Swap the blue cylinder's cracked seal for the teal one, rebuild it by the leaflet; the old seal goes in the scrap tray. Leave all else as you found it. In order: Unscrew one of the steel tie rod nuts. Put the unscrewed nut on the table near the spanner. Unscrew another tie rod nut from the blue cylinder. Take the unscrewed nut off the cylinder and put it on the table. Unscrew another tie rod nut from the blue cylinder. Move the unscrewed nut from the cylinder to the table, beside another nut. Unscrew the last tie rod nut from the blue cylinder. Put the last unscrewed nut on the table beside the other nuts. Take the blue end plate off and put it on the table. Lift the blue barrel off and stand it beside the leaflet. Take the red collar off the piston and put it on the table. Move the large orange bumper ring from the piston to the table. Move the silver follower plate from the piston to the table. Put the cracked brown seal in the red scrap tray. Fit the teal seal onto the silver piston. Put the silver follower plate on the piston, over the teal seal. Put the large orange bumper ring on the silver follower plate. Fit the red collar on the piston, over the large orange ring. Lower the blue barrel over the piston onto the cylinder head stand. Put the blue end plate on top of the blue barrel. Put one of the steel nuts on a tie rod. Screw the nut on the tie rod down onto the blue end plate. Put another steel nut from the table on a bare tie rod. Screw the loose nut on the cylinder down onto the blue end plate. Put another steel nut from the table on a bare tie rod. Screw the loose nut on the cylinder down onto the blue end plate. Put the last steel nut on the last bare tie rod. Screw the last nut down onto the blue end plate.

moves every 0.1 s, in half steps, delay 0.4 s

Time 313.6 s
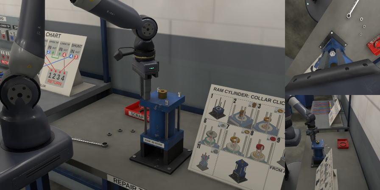C521 R503608523500600500452500588025e435502504

R500500500500392500500
R500500500500394500500
R500500498500394500500
R498500500500394500500
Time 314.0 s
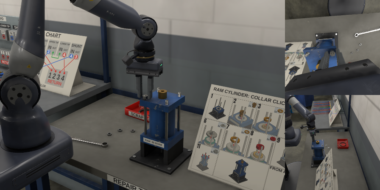C521 R502608523500600500403500526025e435502503

R498500500500392500500
R500498500500402498500
R500498500500438498500
R500500500500478500500
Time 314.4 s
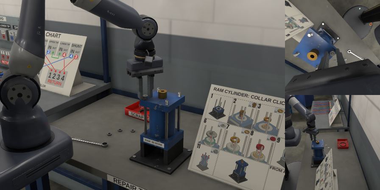C521 R503608523500600500414500448025e435502504

R500500498
hold
hold
hold
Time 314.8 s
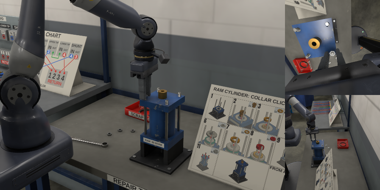C521 R502608523500600500456500410025e435502504

R500500500500500500487
hold
hold
hold
hold
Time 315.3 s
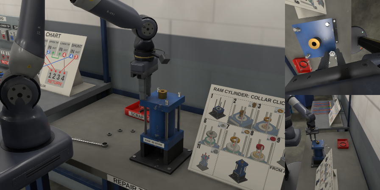C521 R503608523500600500456500410025e435502504

hold
R498498500500524500500
R498498500500566500500
R498498500500596500500
R498498500500606500500
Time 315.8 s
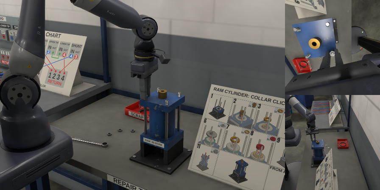C521 R503608523500600500456500410017e435502504

R498498500500606500500
R498498500500606500500
R498498500500606500500
R500498500502608500500
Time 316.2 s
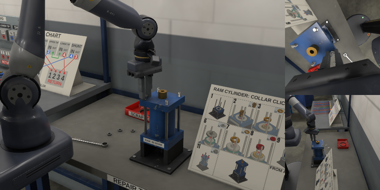C521 R503608523500600500417500444017e435502504

R500498500502608500500
R500500500500608500500
R500500500500608500500
R500498500500606500500
